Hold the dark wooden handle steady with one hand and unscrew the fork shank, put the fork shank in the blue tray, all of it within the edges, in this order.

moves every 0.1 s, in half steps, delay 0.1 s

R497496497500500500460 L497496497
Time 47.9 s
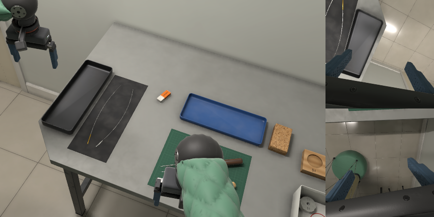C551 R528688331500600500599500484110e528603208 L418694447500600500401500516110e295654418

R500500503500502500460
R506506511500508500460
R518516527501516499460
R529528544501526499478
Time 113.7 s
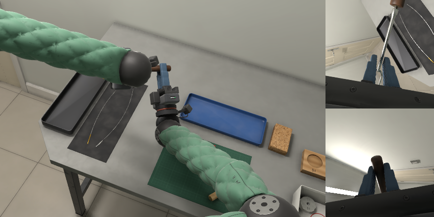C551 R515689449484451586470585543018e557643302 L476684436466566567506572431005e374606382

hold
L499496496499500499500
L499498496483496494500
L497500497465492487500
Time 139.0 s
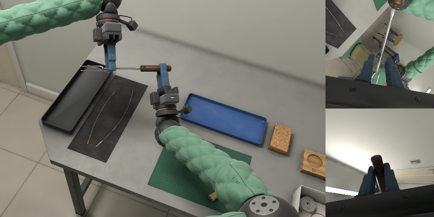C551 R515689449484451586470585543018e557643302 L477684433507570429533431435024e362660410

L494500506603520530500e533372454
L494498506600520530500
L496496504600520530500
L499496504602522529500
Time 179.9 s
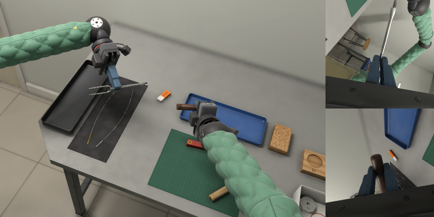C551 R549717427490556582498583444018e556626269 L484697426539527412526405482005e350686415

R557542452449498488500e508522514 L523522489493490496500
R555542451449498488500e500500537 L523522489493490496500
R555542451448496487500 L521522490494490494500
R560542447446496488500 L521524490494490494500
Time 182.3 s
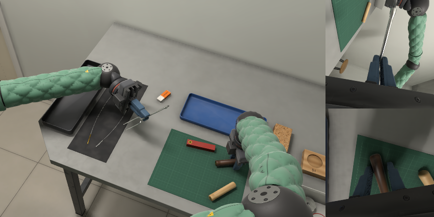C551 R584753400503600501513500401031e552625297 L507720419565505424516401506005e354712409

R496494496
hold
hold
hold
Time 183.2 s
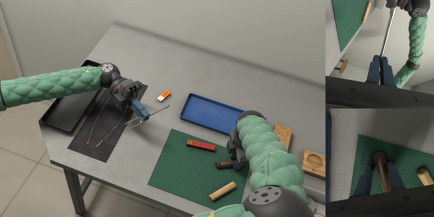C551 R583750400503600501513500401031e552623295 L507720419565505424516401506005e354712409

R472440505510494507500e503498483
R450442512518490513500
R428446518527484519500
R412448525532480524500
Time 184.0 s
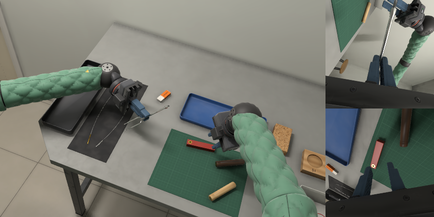C551 R558729407478593531529536411031e559634270 L507720419565506424516401506005e354712409

R401446522538478527500
R405448521537478526500
R409454519532480524500
R418464519527484521500
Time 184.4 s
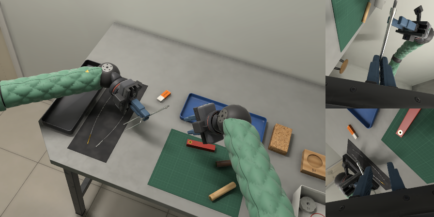C551 R535717414453573550533567433031e564657261 L507720419565506424516401506005e354712408

R428478521523486517500 L496496499
R445494521514490511500
R457506520508494506500
R469512517
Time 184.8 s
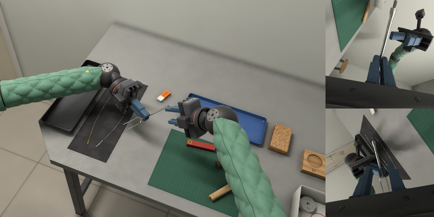C551 R522714419442561554531578445031e564657264 L507720419565505424516401506005e354712408

R479510510501500501500
R486506506
hold
hold
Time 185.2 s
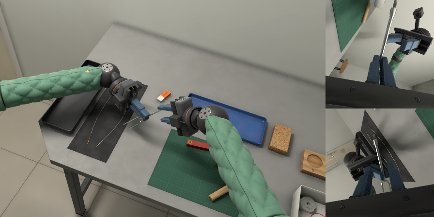C551 R517717422440559554530579447031e564654269 L507720419565505424516401506005e354712408

L497496497
hold
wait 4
R499496493
hold
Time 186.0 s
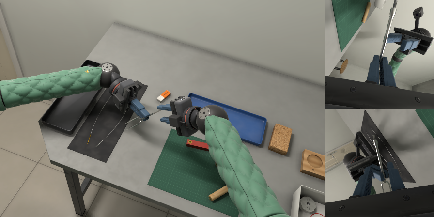C551 R517717422440559554530579447031e564654269 L507720419565505424516401506005e354712409

R499496496
hold
R496496499500500500495
R494500500
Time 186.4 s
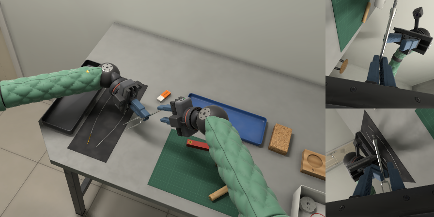C551 R517717422440559554530579447031e564654269 L507720419565505424516401506005e354712409

R489504503
R483510508
R480512514e498500538
R480514514e498506541
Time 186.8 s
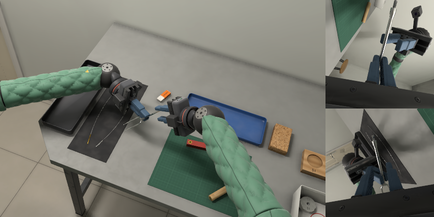C551 R514720425440559554530579447026e564653273 L507720419565505424516401506005e354712408

R482512510e497498537
R486504506e497496531
R491500503
hold
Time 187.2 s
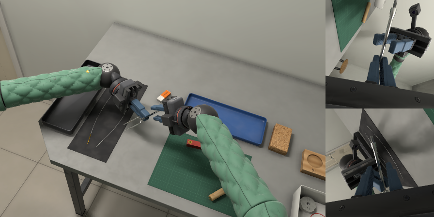C551 R512722427440559554530579447026e563653276 L507720419565505424516401506005e354712409

hold
R499496496500502500474
hold
R499494496500500500500
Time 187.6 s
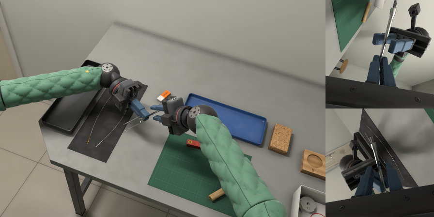C551 R512722427441559555529579447014e563653276 L507720419565505424516401506005e354712408

R497494497
hold
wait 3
L497496497500500500531
hold
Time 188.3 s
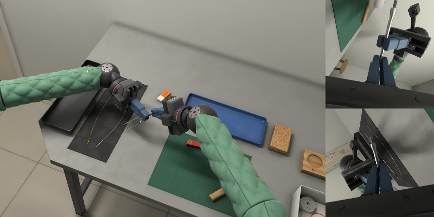C551 R512722427440559555529579447004e563653276 L507720419565505424515401506005e354712409

hold
hold
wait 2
L496496501
L489496508
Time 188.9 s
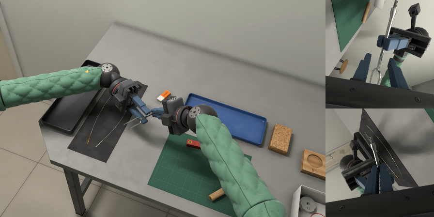C551 R512722427440559555529579447004e563653276 L506720419565505424515401506036e354712409

R500496494 L479494518
R501496493 L467492532
R506496489 L459482538
R513496485497502500500 L453468535e489482508
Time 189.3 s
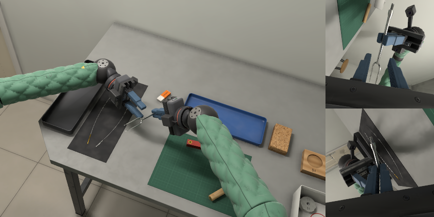C551 R512722426440559555530579447004e563653276 L502719424565505424515401506036e352712409

R526500486493506499500 L449454528e479476513
R542504495489512494500 L446440525e474472514
R561510507480520491500 L445434524
R576514517470530487500 L445432521
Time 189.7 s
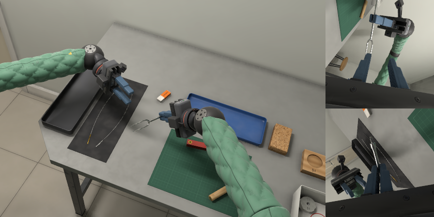C551 R522724426447565554526573437004e563650275 L490707431565506425516401506036e340705415

R589518525465536484500 L445430524
R592518527462538484500e457396602 L445432524
R596520526462538484500e447400617 L445432521
R597520527461538483500e443420627 L446432522
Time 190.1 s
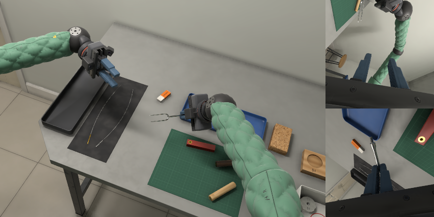C551 R542729432468583545513551415004e555629291 L478693437565506425516401506036e330698418

R596520526462538481500e450456623 L455440517
R595520525463538483500e450478626 L462452513
R597520522462538484500e445492633 L472464508
R593518523462538484500e453520631 L480476506
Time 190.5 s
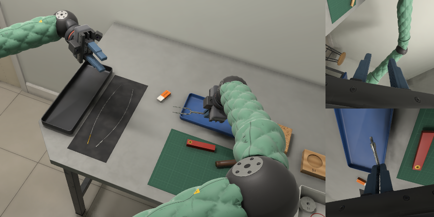C551 R561734437486595528494528404004e547621307 L471684440565506424516401506036e325694419

R585516523465536484500e464548620 L490484501
R578514519468534484500e471564610 L496492499
R559508512475526489500e475562592
R538504507483516491500e480554571
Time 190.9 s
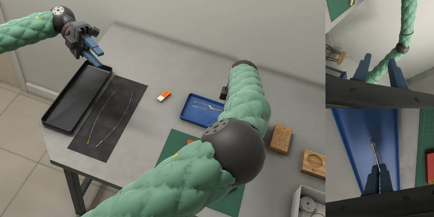C551 R580738442501600505470505405004e539625328 L469682441565505424516401506036e323692420

R518500502492508494500e488544548 L496494496
R504496499
hold
L497498497
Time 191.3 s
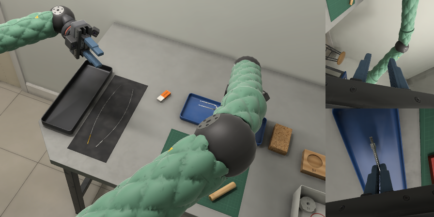C551 R584738443504600499465500406004e538629334 L469681441565505424515401506036e323692420

hold
hold
R497502500
R496510499 L497496497
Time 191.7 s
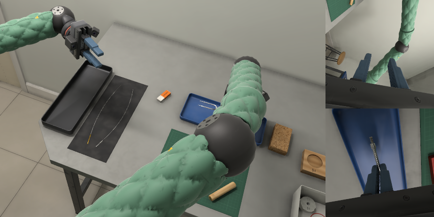C551 R584739443504600499466500406004e538630335 L469682441565505424515401506036e323692420

R496524499
R497532500
R499534499
R499530499
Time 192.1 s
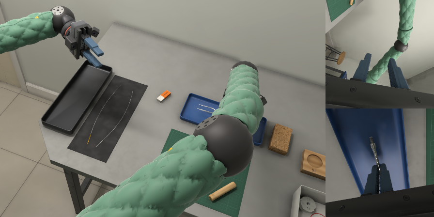C551 R584746443504600499466500406004e538633337 L469682441565505424515401506036e323692420

R497524497
R497518497
R497510497
R497504497500502500522
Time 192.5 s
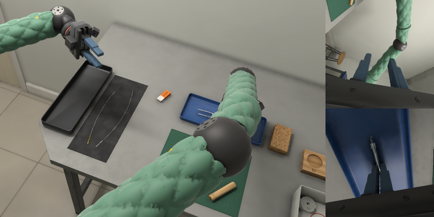C551 R584752443504600499466500406004e538636338 L469682441565505424515401506036e323692420

R497500497
hold
hold
hold
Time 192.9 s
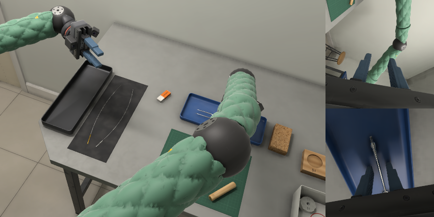C551 R584752443504600499465500406026e538637338 L469682441565505424515401506036e323692420

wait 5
R497494500
hold
hold
hold
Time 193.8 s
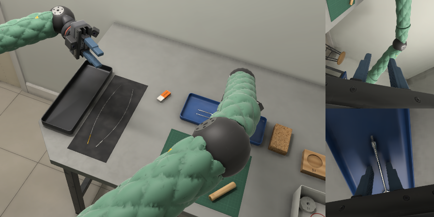C551 R583752443504600499465500406026e538637338 L469682441565505424515401506036e323692420

R497486497
R497474497
R499456496
R499440493
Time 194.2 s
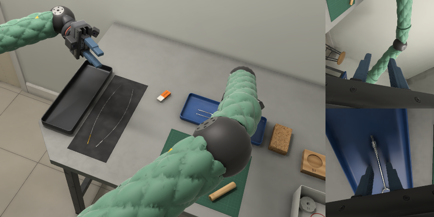C551 R583750443503600498465500406026e538636338 L469682441565505424515401506036e323692420

R500426483e494482500
R500422469
R500418455
R505418442
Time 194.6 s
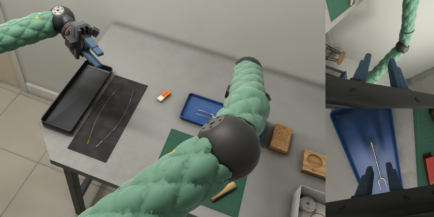C551 R584735439504600499465500406026e539627331 L469681441565505424515401506036e323692420

R506416435
R505420436
R503422438e503472458
R503426443
